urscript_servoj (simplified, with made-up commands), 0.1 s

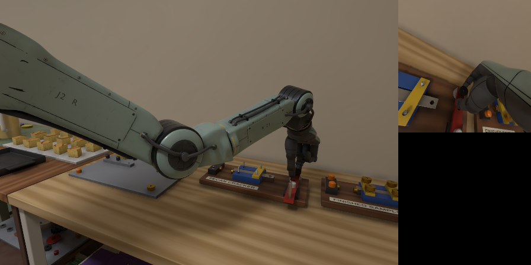R joints 35 50 59 12 -73 -19, 757 -395 64, 1 0 -100, 96 -27 1, 20, tips 20 31 149, 20 87 151, 8 52 89, -13 49 80. Torso joints 577. Base. Camera -17 -432 362, 87 43 -24, 44 -90 0
servoj([0.6059, 0.8687, 1.0289, 0.2133, -1.2773, -0.3327])
rq_move(211)
set_thumb([0.020, 0.031, 0.149])
set_index([0.020, 0.087, 0.151])
set_middle([0.008, 0.052, 0.089])
set_ring([-0.013, 0.049, 0.080])
set_torso([0.577])
set_base([0.000, 0.000, 0.0000])

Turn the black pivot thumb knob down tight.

servoj([0.6211, 0.9523, 0.8603, 0.2243, -1.2032, -0.3636])
rq_move(216)
set_thumb([0.020, 0.030, 0.149])
set_index([0.020, 0.082, 0.150])
set_base([0.000, 0.000, -0.0009])
